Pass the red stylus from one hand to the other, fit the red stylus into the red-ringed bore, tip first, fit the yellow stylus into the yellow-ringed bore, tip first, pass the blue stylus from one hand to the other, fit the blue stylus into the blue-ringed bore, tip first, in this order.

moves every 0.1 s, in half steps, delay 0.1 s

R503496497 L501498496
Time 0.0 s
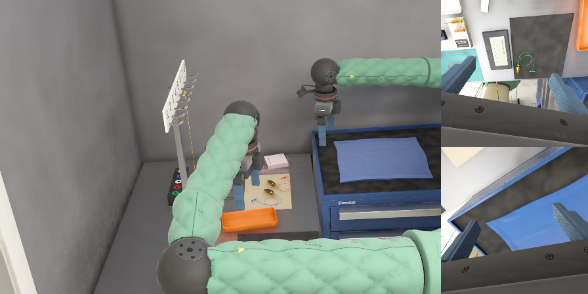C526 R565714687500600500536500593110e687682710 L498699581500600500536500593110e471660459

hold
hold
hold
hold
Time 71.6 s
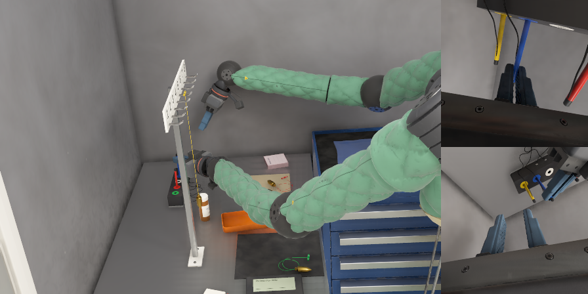C526 R462717734447585492481479404028e610683693 L437735715427509568432500427006e526703561

L505520495
L506510493
L506502493
L506500493500500500500
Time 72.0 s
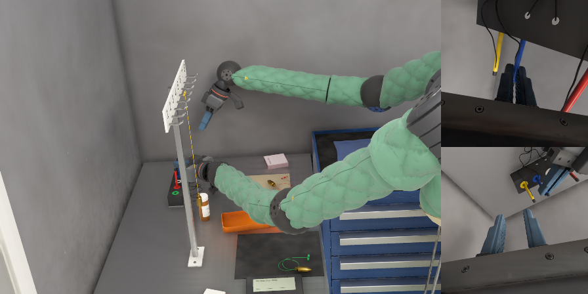C526 R462717733447585492481479404028e610683693 L437739715427508568432500427006e527701563

hold
L504500493
hold
hold
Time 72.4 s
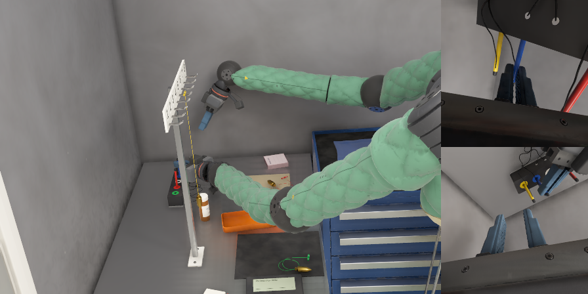C526 R462717733447585492481479404028e610683693 L437739715427508568432500427006e527701564

L504496493500500500514
L509492490
L526484474
L543474456e513548454
L554450447e514556442
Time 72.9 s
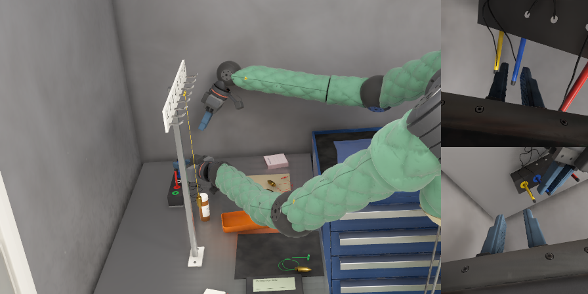C526 R462718734447585492481479404028e610683693 L439739713427509568432499427020e528705560

L554424447e511546445
L543420456e502526461
L532432465500500500500
L516460480
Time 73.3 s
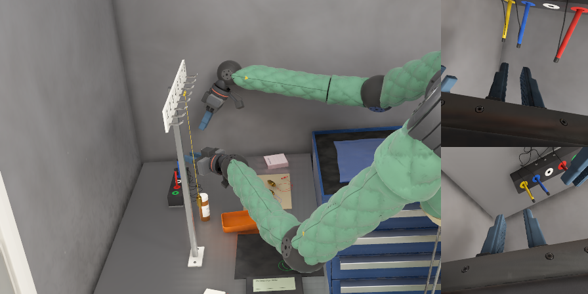C526 R463717733447585492481479404028e611683693 L450726703427509568431500427020e531718545

L506482493
hold
hold
hold
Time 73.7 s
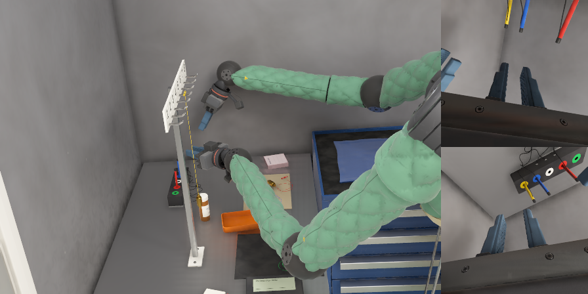C526 R462717734447585492481479404028e610683693 L452722701427509568432500427020e531719542

hold
L500494494
L500494494
hold
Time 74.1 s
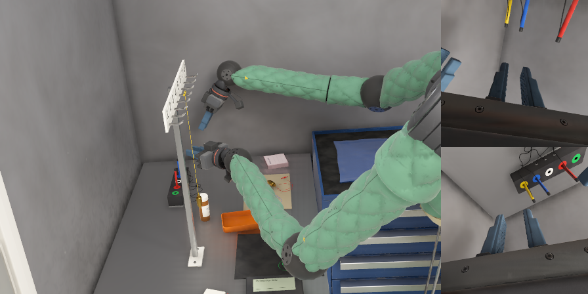C526 R462717733447585492481479404028e610683693 L452722701427509568432500427020e531720542

hold
hold
hold
hold
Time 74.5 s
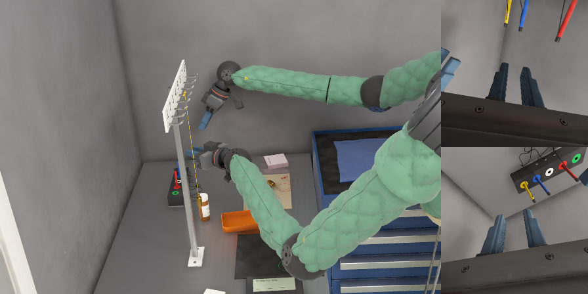C526 R462717734447585492481479404028e610683693 L452722701427509568432500427020e530720541

hold
hold
hold
hold
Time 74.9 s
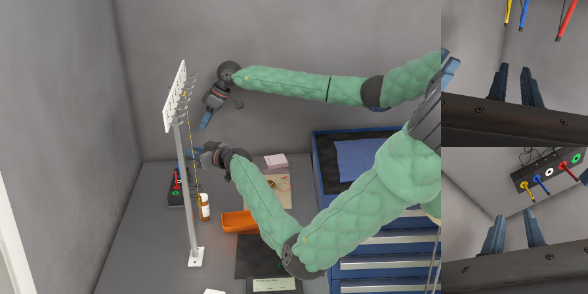C526 R462717733447585492481479404028e610683693 L452722701427509568432500427020e530720541

done
